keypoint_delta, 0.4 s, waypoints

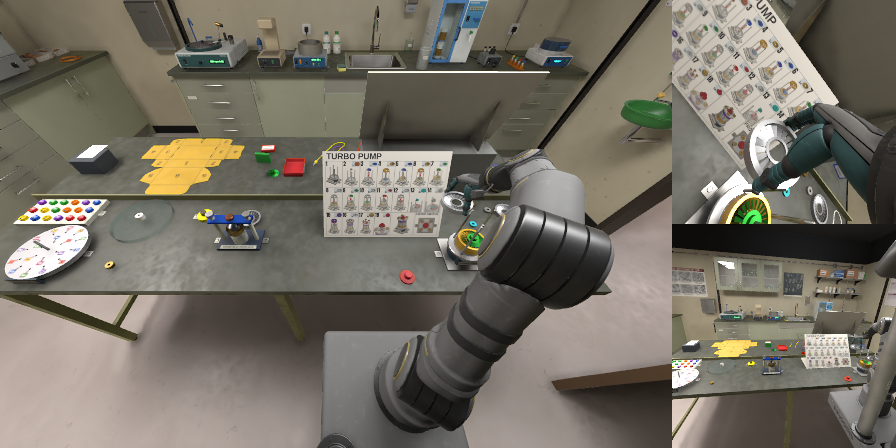R 355 461 478, -1 100 1, -19 -1 98, 81, tips 13 -9 104, 18 85 105, 3 84 106. Base. Head 0 50. Camera 688, 0 77 64, 100 0 0

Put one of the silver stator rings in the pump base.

R583488460483500512521500488t501525503i499487502m500494500 B500500500 E503500
